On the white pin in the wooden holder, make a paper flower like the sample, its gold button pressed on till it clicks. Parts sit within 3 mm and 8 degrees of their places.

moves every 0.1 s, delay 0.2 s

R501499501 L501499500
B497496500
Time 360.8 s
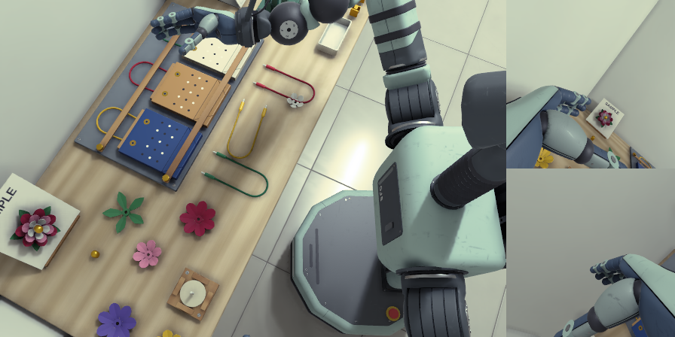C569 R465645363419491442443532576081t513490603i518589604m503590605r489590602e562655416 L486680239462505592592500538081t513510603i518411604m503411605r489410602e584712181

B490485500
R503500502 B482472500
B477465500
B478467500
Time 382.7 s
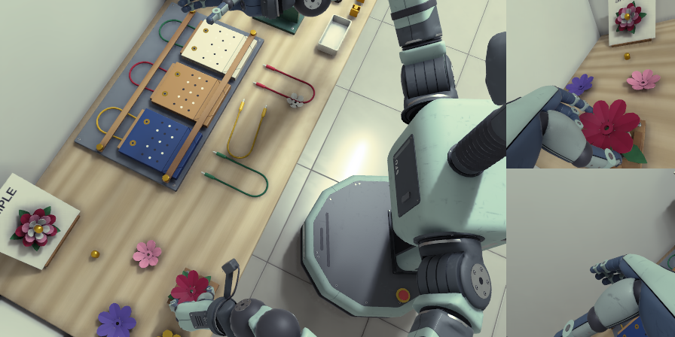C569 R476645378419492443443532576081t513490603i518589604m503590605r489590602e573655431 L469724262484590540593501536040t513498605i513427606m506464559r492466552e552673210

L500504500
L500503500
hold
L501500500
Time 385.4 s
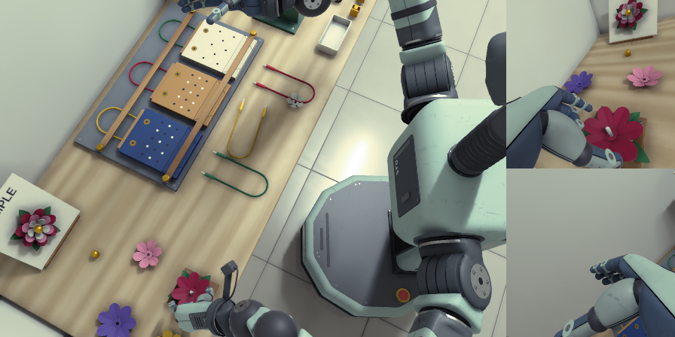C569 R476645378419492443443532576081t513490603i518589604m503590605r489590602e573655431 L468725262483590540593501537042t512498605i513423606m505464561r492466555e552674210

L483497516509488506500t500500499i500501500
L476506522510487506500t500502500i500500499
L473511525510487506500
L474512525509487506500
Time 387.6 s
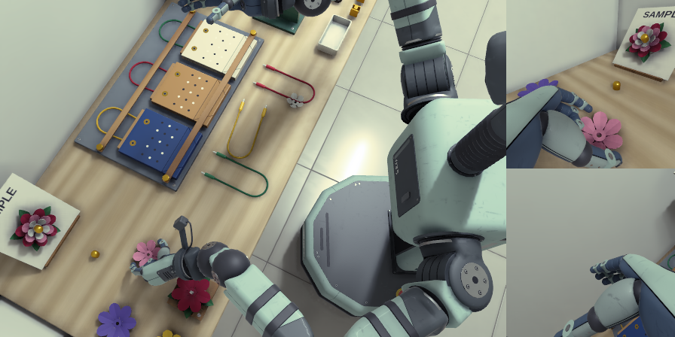C569 R476646379419492443443532576081t513490603i518589604m503590605r489590602e573655431 L442734285452572550573501569042t512498605i513424605m505464562r492466556e530679233

hold
L501499499i500503500
Lt500496500i500506500
Lt500493500i500506500
Lt500491500i500506500
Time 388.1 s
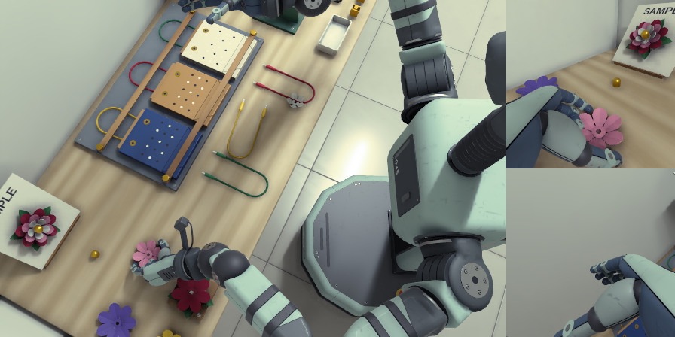C569 R476645379419491443443532576081t513490603i518589604m503590605r489590602e573655431 L442735285452572550573501569041t512498605i513425605m505464562r492466556e529679233

Lt500499500r500500499
Lt500501500i500504500m500500499r500500498
Lt500501500i500504500m500500498
Lt500498500r500500498
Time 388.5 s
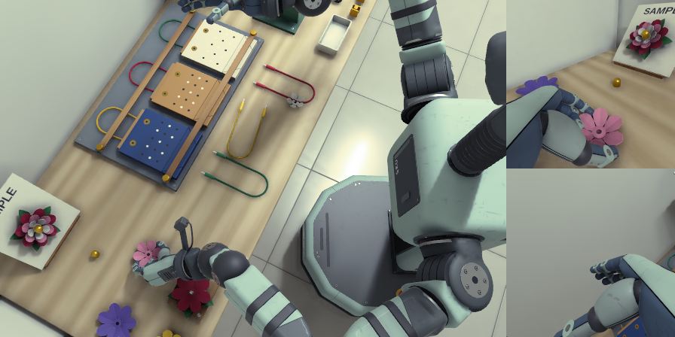C569 R476645379419491443443532576081t513490603i518589604m503590605r489590602e573655431 L442735285452572550573501569033t512493605i513431605m505464562r492466555e529679233

Lm500500498
hold
Lt500497500r500500499
L501498500i500503500
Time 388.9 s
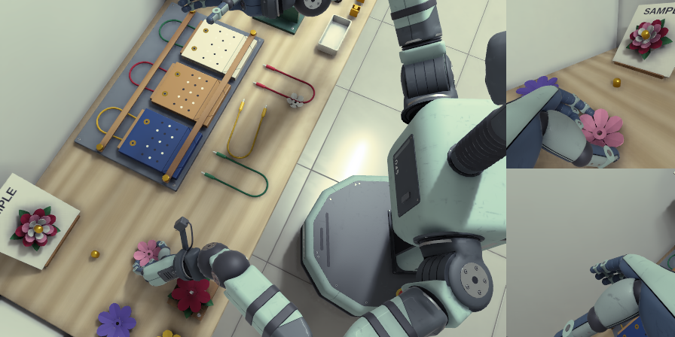C569 R476645379419491443443532576081t513490603i518589604m503590605r489590602e573655431 L442735285452572550573501569033t512493605i513433605m505464560r492466553e529679233

L501490500
L502481498
L509475491499501499500
L517474482
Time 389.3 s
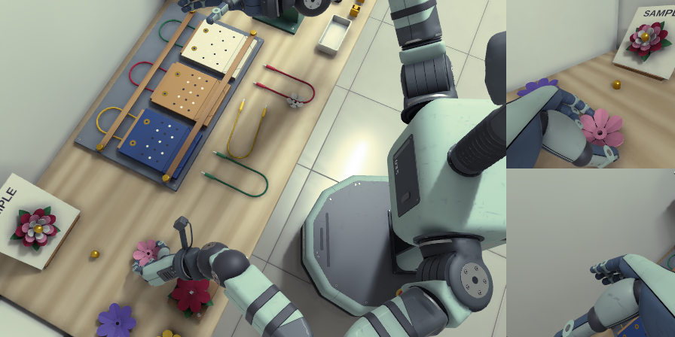C569 R476646379419492443443532576081t513490603i518589604m503590605r489590602e573655431 L442733285452572550572501569032t512493605i513433605m505464559r492466552e530679233

L525477472498501499500
L530484465498501498500
L532489461498502498500e531503463
L533492462498502498500
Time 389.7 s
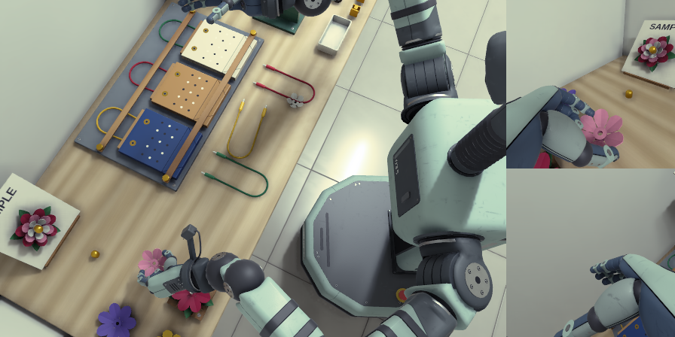C569 R476645379419491443443532576081t513490603i518589604m503590605r489590602e573655431 L450723276453574549573501568032t512493605i513433605m505464559r492466552e536673226

L531494464
L527495470499501499500
L521497476499501499500
L514499484499501499500
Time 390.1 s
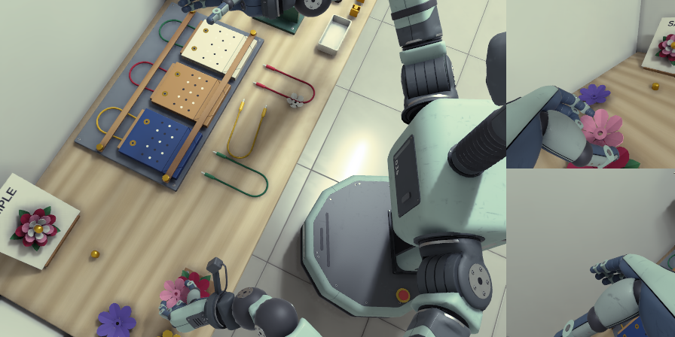C569 R476645378419492443443532576081t513490603i518589604m503590605r489590602e573655431 L463720261456576548575501567032t512493605i513433605m505464559r492466552e549675212

L508500492
hold
hold
hold
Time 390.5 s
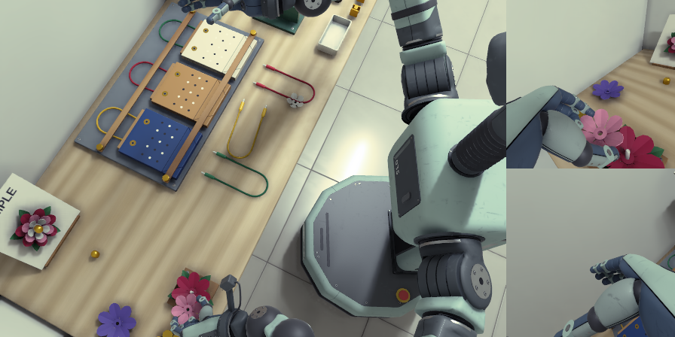C569 R476645378419492443443532576081t513490603i518589604m503590605r489590602e573655431 L468720255458577548575501566032t512493605i513433605m505464559r492466552e557677206

L502500508
L503501516
L503502521
L503503520
L502505514
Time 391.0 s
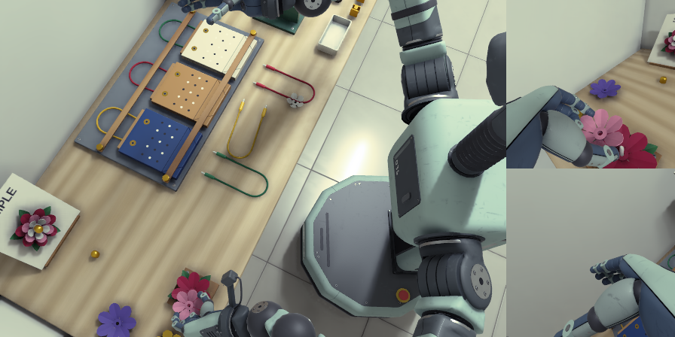C569 R476645378419492443443532576081t513490603i518589604m503590605r489590602e573655431 L468720258458577548575501566032t512493605i513433605m505464559r492466552e556676207

L501506507
L500506502
L499505500
L499505499
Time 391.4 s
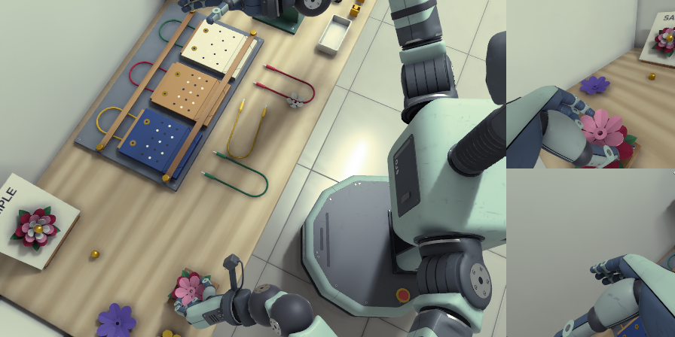C569 R476646379419492443443532576081t513490603i518589604m503590605r489590602e573655431 L469722264457577548575501566032t512493605i513433605m505464559r492466552e552675210

L499504500
L500503500
L501502500
hold
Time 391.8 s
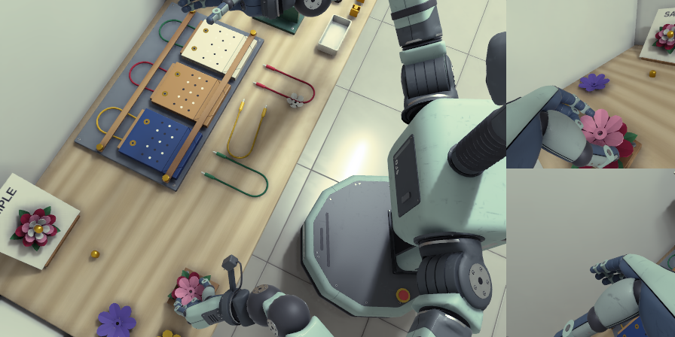C569 R476645378419492443443532576081t513490603i518589604m503590605r489590602e573655431 L468725264458577548575501566032t512493605i513433605m505464559r492466552e551675210

L501501500
hold
hold
L501499500
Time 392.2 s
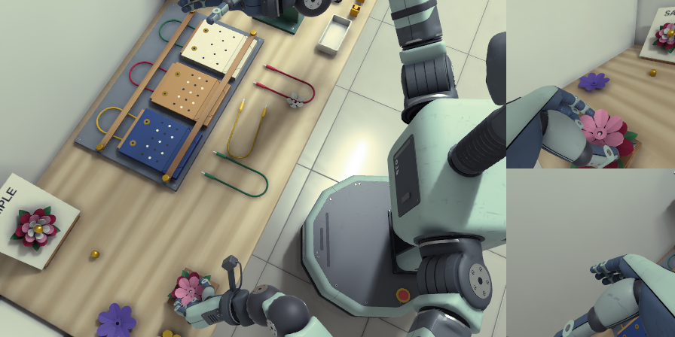C569 R476645378419492443443532576081t513490603i518589604m503590605r489590602e573655431 L468726264457577548575501566032t512493605i513433605m505464559r492466552e551676210

Lt500499500i500501500
L501500500t500501500i500499500
L501504500
L501506500
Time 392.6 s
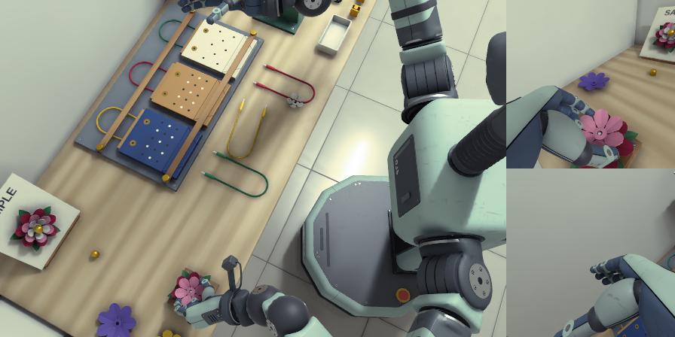C569 R476645378419492443443532576081t513490603i518589604m503590605r489590602e573655431 L468726264458577548575501566032t512493605i513433605m505464559r492466552e551676210

L501505500
Lt500502500i500498500
Lt500505500i500496500
Lt500505500i500495500
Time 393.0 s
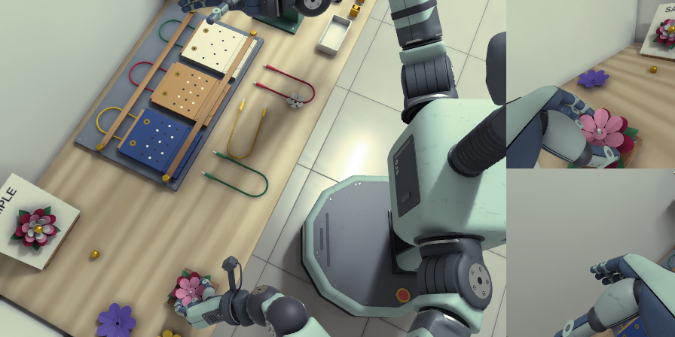C569 R476645378419492443443532576081t513490603i518589604m503590605r489590602e573655431 L468728264458577548575501566034t512494605i513432605m505464559r492466552e551677210

Lt500503500i500495500m500500501r500500501
hold
Lt500499500
Lt500500499m500500503r500500503
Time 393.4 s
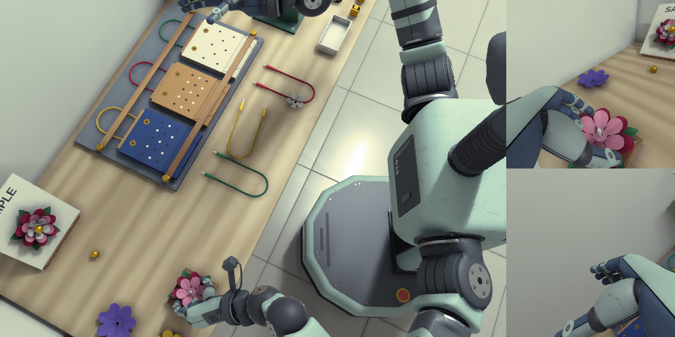C569 R476645378419492443443532576081t513490603i518589604m503590605r489590602e573655431 L468728264458577548575501566041t513498605i513427605m505464560r492466553e551677210

hold
Lt500498500i500503500m500500501r500500501
Li500499500
L501495500i500499500
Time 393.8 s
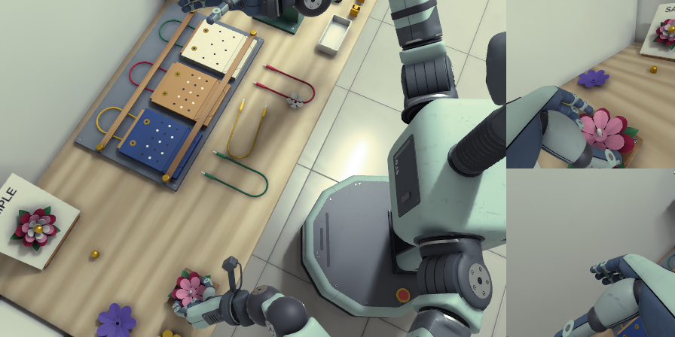C569 R476645378419492443443532576081t513490603i518589604m503590605r489590602e573655431 L468728264458577548575501566041t513498604i513426605m505464562r492466556e551677210

L501486500500501500500
L503478504501503501500i500501500m500500501
L508475514502508501500t500496500i500506500m500500499
L514478525504512501500t500499500i500501500m500500501r500500501
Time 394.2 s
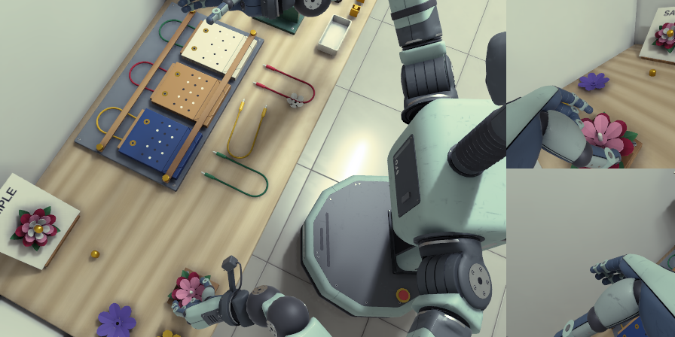C569 R476645378419492443443532576081t513490603i518589604m503590605r489590602e573655431 L468724264458577549576501565039t513496605i513426605m505464562r492466555e551676210

L520486537504514502500e500500500
L524494546504514502500t500501500i500498500m500500501e494501504
L526498550505514501500t500499500
L526498550505514501500t500501500i500501500
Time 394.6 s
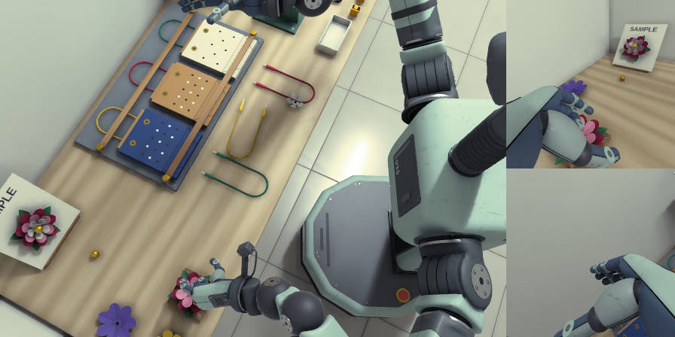C569 R476645378419491443443532576081t513490603i518589604m503590605r489590602e573655431 L475717277465573559586500551036t513494605i513427605m505464563r492466556e553674209

L526498549505514502500t500495500i500506500m500500499r500500499
L525497550505515502500t500501500i500501500
L525498550505515502500t500499500
L525498549504514502500i500498500
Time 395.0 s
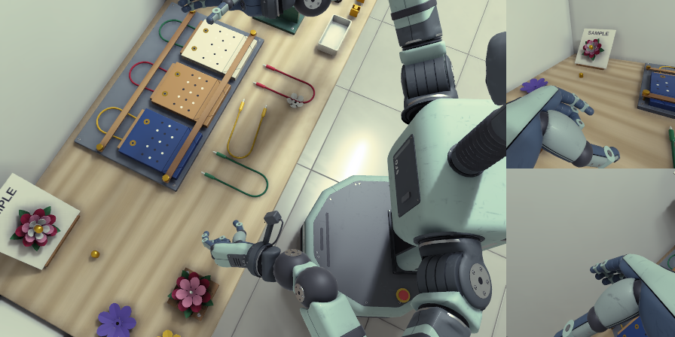C569 R476645379419492443443532576081t513490603i518589604m503590605r489590602e573655431 L485716298477568570594499533033t513493605i513430605m505464562r492466555e549673213

L526500549504514501500m500500501r500500501e480501518
L526501550505515501500
L525503549505514502500
L525503548503514502500i500501500
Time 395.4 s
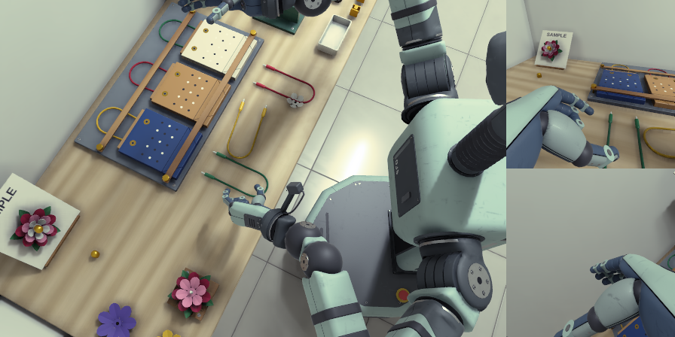C569 R476645379419491443443532576081t513490603i518589604m503590605r489590602e573655431 L496716320491563577599499512034t513493605i512429605m505464562r492466555e542671220

L525505549499514501500t500495500i500506500m500500499r500500499
L525506550496513501500t500498500i500501500
L525507550494513502500t500495500i500505500e480493549
L526509550493513502500t500495500i500504500e483495551
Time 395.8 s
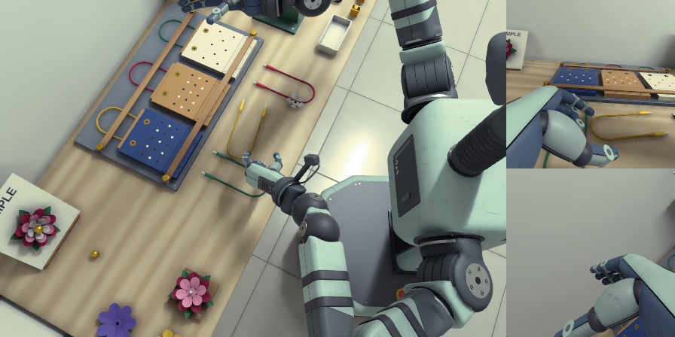C569 R476646378419492443443532576081t513490603i518589604m503590605r489590602e573655431 L506718340506562579600501492031t513491605i513432605m505464562r492466555e533671233

L525511549493513501500t500497500i500502500e487497552
L524511547494512501500t500501500i500498500e491498550
L522510543494511502500t500503500i500496500m500500501r500500501e494500546
L519509536495510502500t500503500
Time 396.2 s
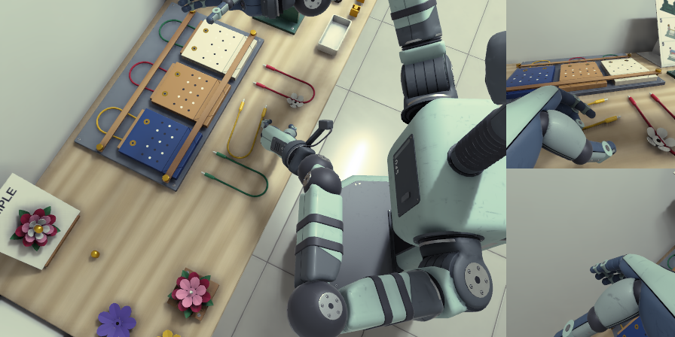C569 R476646379419491443443532576081t513490603i518589604m503590605r489590602e573655431 L517722362519569570596501473025t513487605i512435605m505464562r492466555e526668254

L515507526496507501500
L509504516498504500500
L504501507
L502500501500501500500
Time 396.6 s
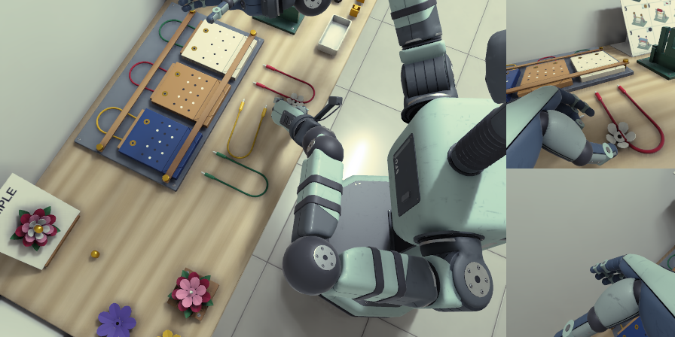C569 R476646379419491443443532576081t513490603i518589604m503590605r489590602e573655431 L524726376525574562592501461030t513490605i512431605m505464563r492466556e524668271

hold
hold
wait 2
L500499498
hold
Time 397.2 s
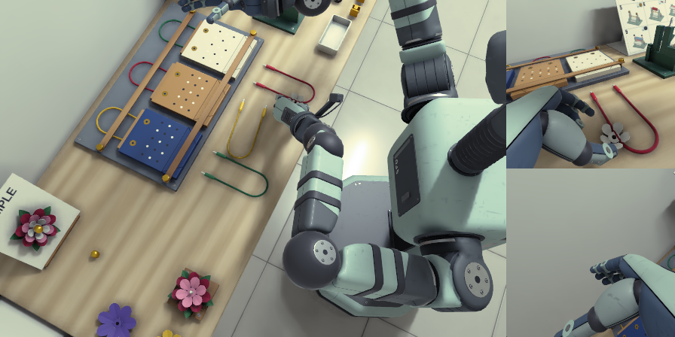C569 R476646379419491443443532576081t513490603i518589604m503590605r489590602e573655431 L525726377526575561592501460030t513490605i512431605m505464563r492466556e524668274

hold
hold
L503503505
L506508512500499500500
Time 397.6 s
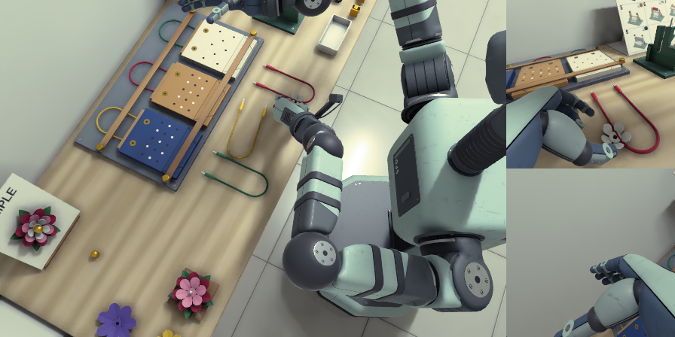C569 R476646379419491443443532576081t513490603i518589604m503590605r489590602e573655431 L524726376526575561592501460030t513490605i512431605m505464563r492466556e524668273

L507511515500498500500
L507511515
L505510510
L503509505
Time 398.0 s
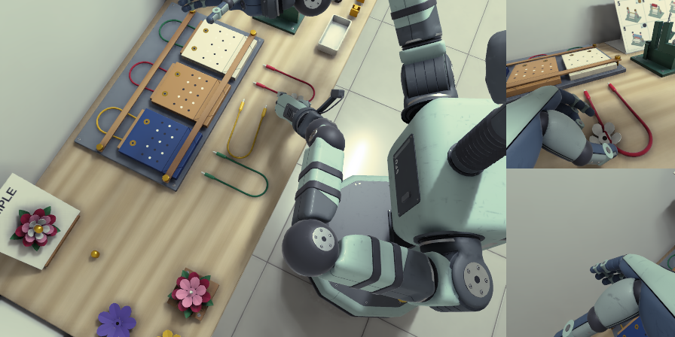C569 R476646379419491443443532576081t513490603i518589604m503590605r489590602e573655431 L526730382525575562592500461030t513490605i512431605m505464563r492466556e524669279

L502509501
L501509500
L501505499
hold
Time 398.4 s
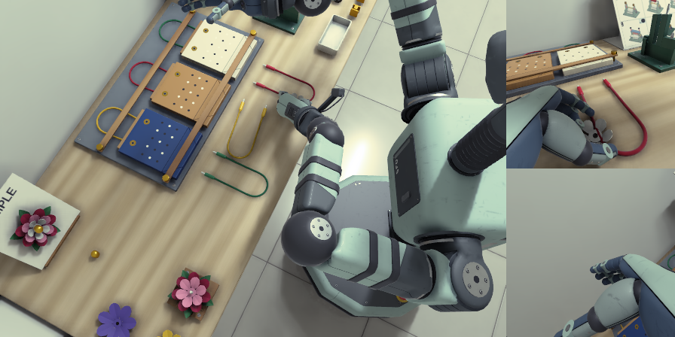C569 R476646379419491443443532576081t513490603i518589604m503590605r489590602e573655431 L527734384525575562592501462030t513490605i512431605m505464563r492466556e524672283

hold
Lt500498500i500502500
Lt500494500i500505500
Lt500491500i500508500
Lt500490500i500510500
Lt500497500i500503500m500500499r500500499
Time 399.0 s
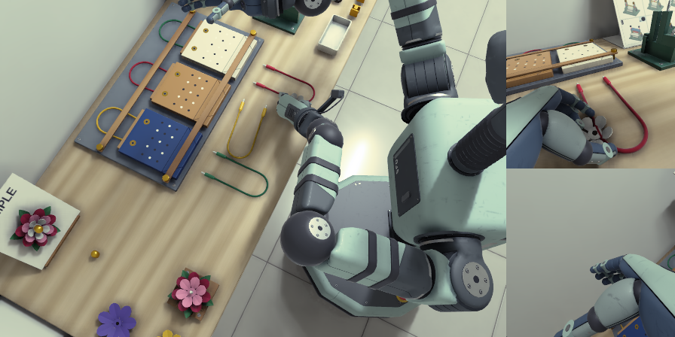C569 R476646379419491443443532576081t513490603i518589604m503590605r489590602e573655431 L527735384525575562592500461027t513488605i512433605m505464563r492466556e524672283

Lt500498499i500503499m500500498r500500498
Lt500496499i501504499
Lm500500498r500500498
Lm500500498
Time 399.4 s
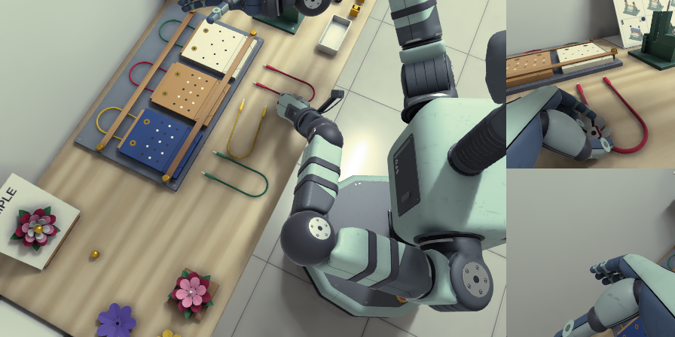C569 R476646379419491443443532576081t513490603i518589604m503590605r489590602e573655431 L527735384525575562592500461019t513482605i512439605m505464562r492466555e524672283

hold
Lr500500499
hold
L501494499
L501488499
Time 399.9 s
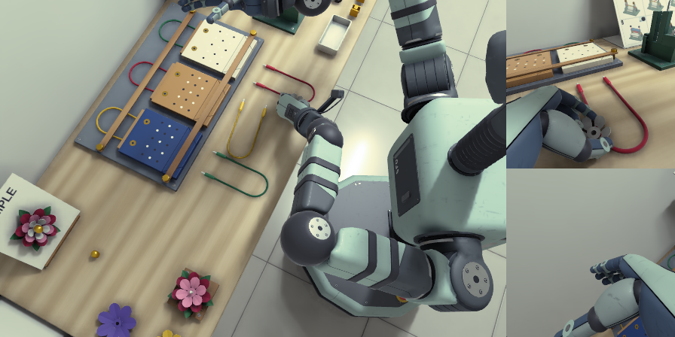C569 R476646379419491443443532576081t513490603i518589604m503590605r489590602e573655431 L527735384525575562592500462017t513481604i513440605m505464559r492466553e524672283

L501486499
L501487499
L501492499
hold
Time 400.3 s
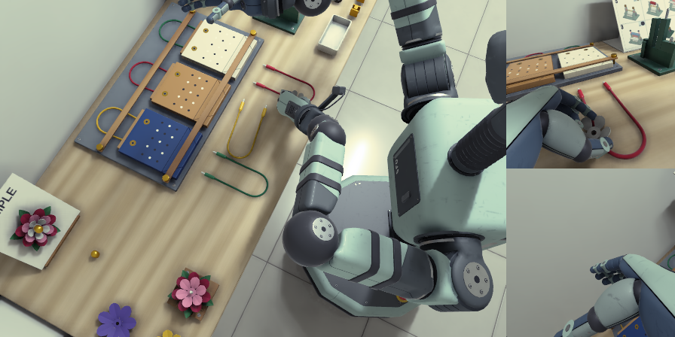C569 R476646379419491443443532576081t513490603i518589604m503590605r489590602e573655431 L527731384525575562592501462017t513481604i513440605m505464559r492466552e525670283

hold
L496497491500498500500
L491495481500496501500e497500483
L485493468500494501500
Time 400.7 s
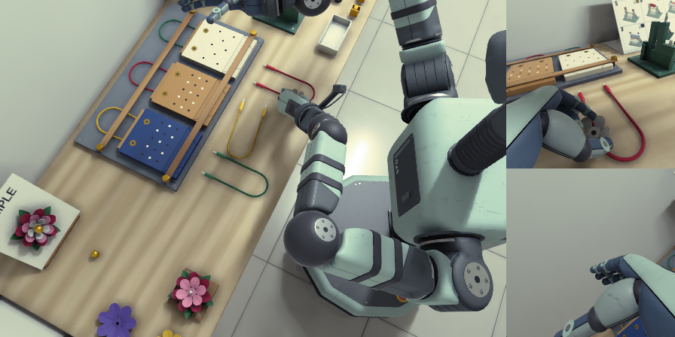C569 R476646379419491443443532576081t513490603i518589604m503590605r489590602e573655431 L527730384525575562592500462017t513481604i513440605m505464559r492466552e525669282

L480492459500493500500
L476490453500492500500
L476490450499492500500
L475489449499491500500
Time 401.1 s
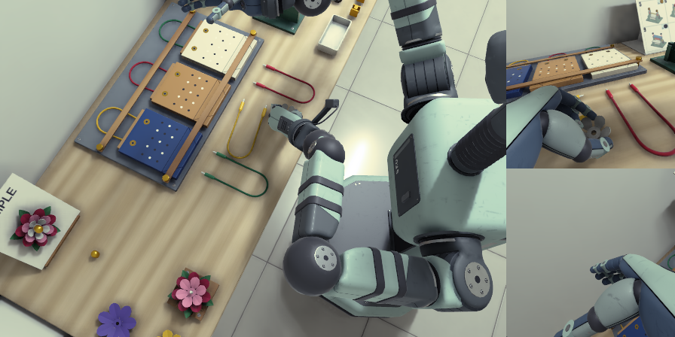C569 R476646379419491443443532576081t513490603i518589604m503590605r489590602e573655431 L519727370519575564595501470017t513481604i513440605m505464559r492466552e524667271

L475489449499491500500
L475489449499491500500t502497500i500503500e512501454
L475489449499491500500
L474489449499491500500
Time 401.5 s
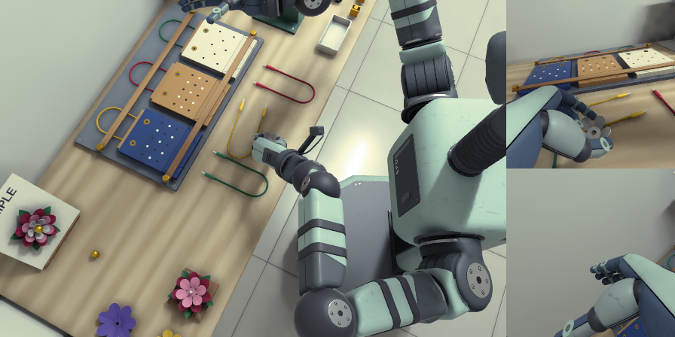C569 R476645379419491443443532576081t513490603i518589604m503590605r489590602e573655431 L508722349511575565599501483017t513481604i513440605m505464559r492466552e528664251

L475490450499491500500
L475491449499491500500
L475492449499491501500t499497499
L474494448499491501500e520513467
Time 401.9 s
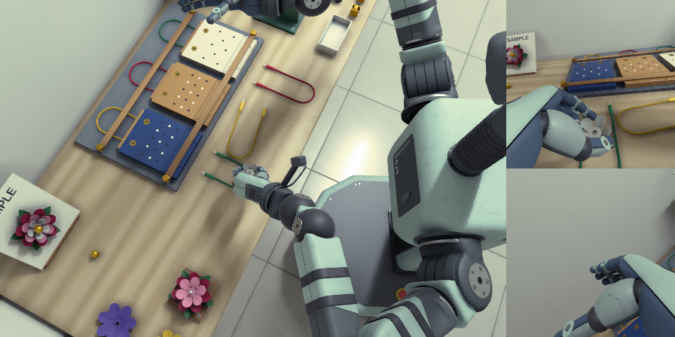C569 R476646379419491443443532576081t513490603i518589604m503590605r489590602e573655431 L497718327503576565600500496017t514481605i513440606m505464559r492466552e535665233

L474496449499491500500
L474498450500491500500
L474498450500491500500
L475500449499491500500
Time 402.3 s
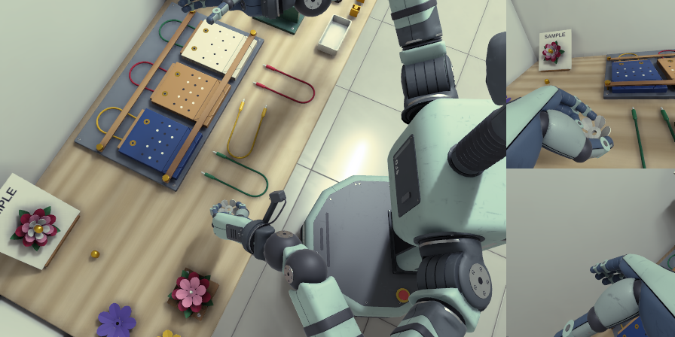C569 R476645378419492443443532576081t513490603i518589604m503590605r489590602e573655431 L486717306494577564600500509017t513481604i513440606m505464559r492466552e544670219

L475502450499491500500
L474504450499491500500
L475505451499491500500
L476505453499491501500e508511491
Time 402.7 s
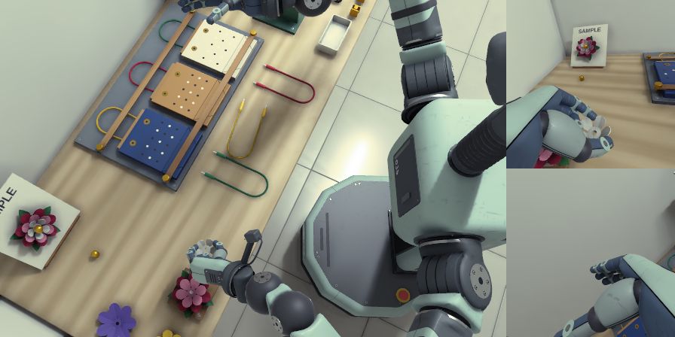C569 R476645378419492443443532576081t513490603i518589604m503590605r489590602e573655431 L475717284486577562598500522017t513481604i513440606m505464559r492466552e552674210

L479504458500492501500e505512493
L484503469500494500500
L490502479499496500500
L495500490
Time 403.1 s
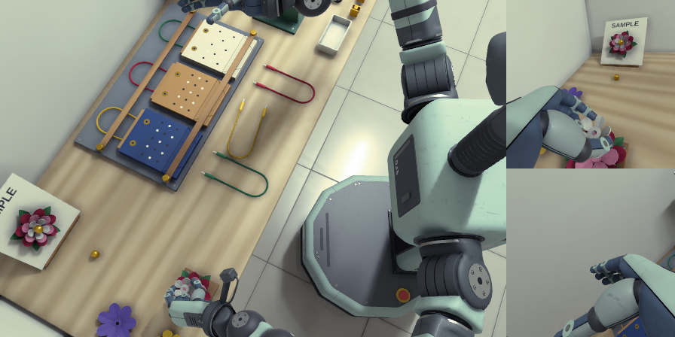C569 R476645378419492443443532576081t513490603i518589604m503590605r489590602e573655431 L465720265479578559594501533017t513481604i513440606m505464559r492466552e555679206

L499499497
hold
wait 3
L502499502
hold
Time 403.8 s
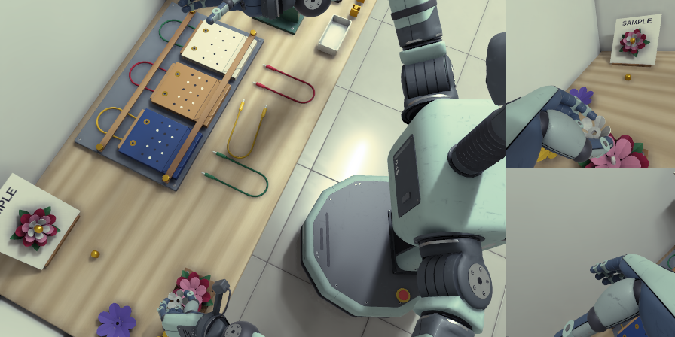C569 R476645378419492443443532576081t513490603i518589604m503590605r489590602e573655431 L463720261477578558594501535017t513481604i513440606m505464559r492466552e556679206

hold
hold
L507500504501500500500
L513502508
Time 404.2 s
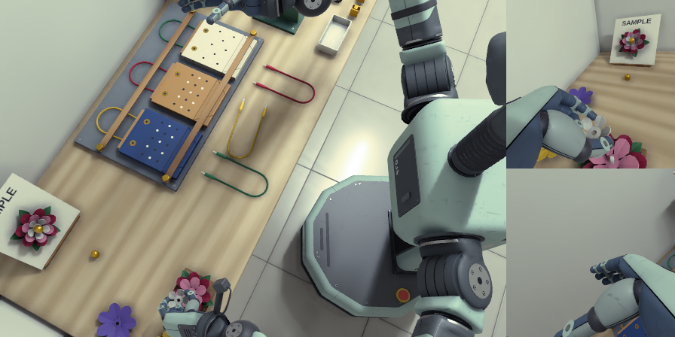C569 R476645378419492443443532576081t513490603i518589604m503590605r489590602e573655431 L463720262477578558594501535017t513481604i513440606m505464559r492466552e556679206

L516503510
L514503510501500501500
L509505507
L504507504
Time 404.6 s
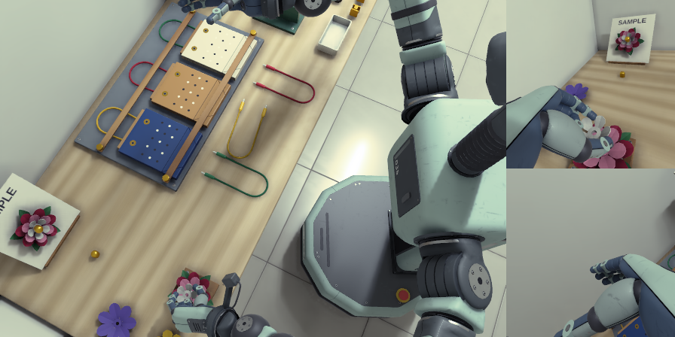C569 R476645378419492443443532576081t513490603i518589604m503590605r489590602e573655431 L467721265477577559593501535017t513481604i513440606m505464559r492466552e557680205

L501506501
L499505500
L499505499
L499505500
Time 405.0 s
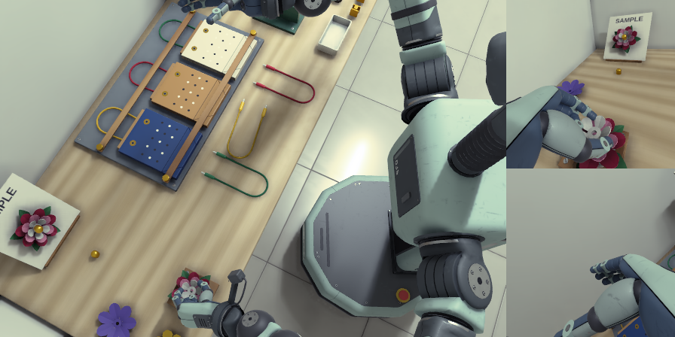C569 R476645378419492443443532576081t513490603i518589604m503590605r489590602e573655431 L469724266476577559593501535017t513481604i513440606m505464559r492466552e558681204

L500503500
L500502500
hold
hold
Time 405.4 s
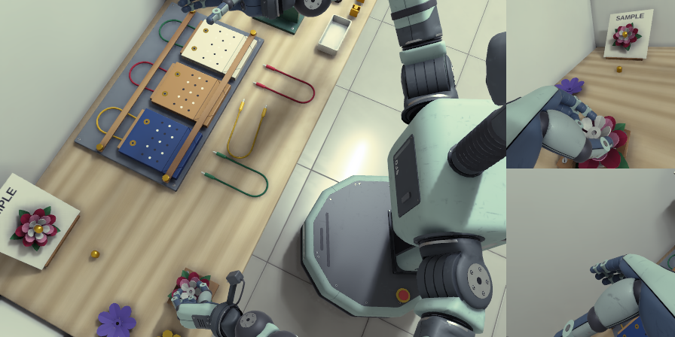C569 R476645378419492443443532576081t513490603i518589604m503590605r489590602e573655431 L468726266477577559593501535017t513481604i513440606m505464559r492466552e557681205

hold
L501500501t500499500i500502500
Lt500501500i500501500
L501501500i500499500
L501501500t500499500i500501500
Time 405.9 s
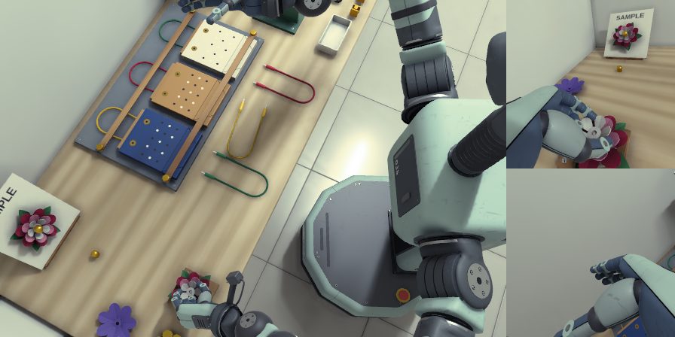C569 R476645378419492443443532576081t513490603i518589604m503590605r489590602e573655431 L468726266476577559593501536017t513481604i513439606m505464559r492466552e557682204

Lt500499500i500499500
Lt500501500
Lt500505500i500495500
hold
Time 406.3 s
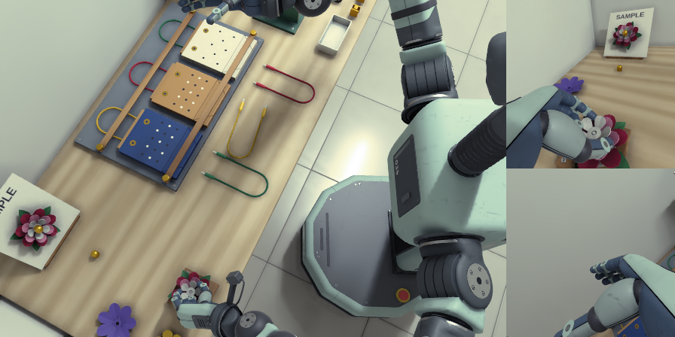C569 R476645378419492443443532576081t513490603i518589604m503590605r489590602e573655431 L468727266477577559593501536018t513482604i513439606m505464559r492466552e557682204

Lt500503500i500497500m500500501r500500501
Lm500500502r500500502
hold
hold
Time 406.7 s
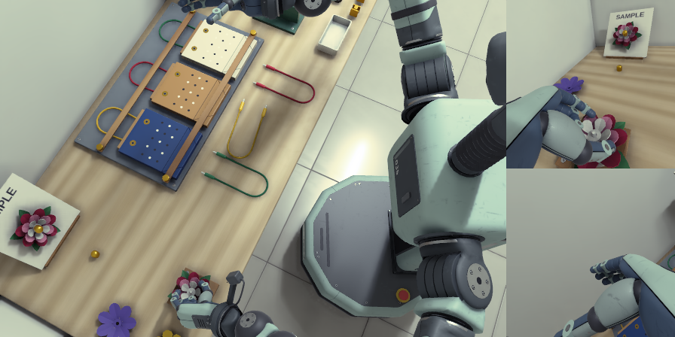C569 R476645378419492443443532576081t513490603i518589604m503590605r489590602e573655431 L468727266477577559593501535025t513486604i513434606m505464559r492466553e557682204

Li500501500m500500501r500500501
hold
Lm500500501r500500501
hold
L501498500
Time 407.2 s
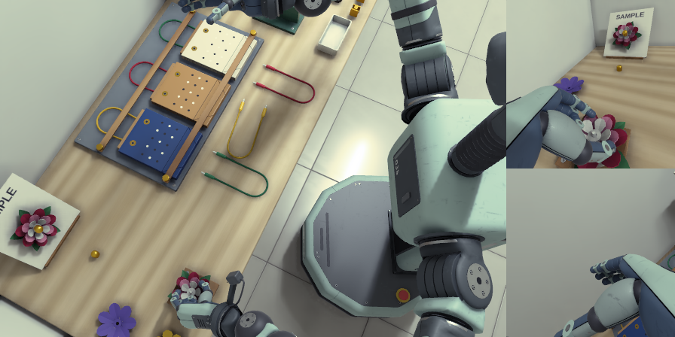C569 R476645378419492443443532576081t513490603i518589604m503590605r489590602e573655431 L468727266477577559593501535025t513486604i513435606m505464562r492466555e557682204

L501491500501499500500
L499482500502498501500t500499500
L489479503504496502500
L476482506507493504500i500501499
